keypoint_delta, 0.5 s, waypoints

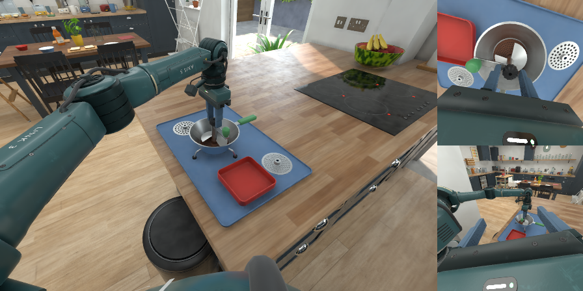R 298 50 193, -86 13 49, 46 -23 86, 110. L -14 351 527, 0 100 0, -55 0 84, 39. Base. Head 11 41. Camera 486, 0 66 75, 100 0 0

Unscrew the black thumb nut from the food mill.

R500500500 L500500499556499507444500497 B500500500
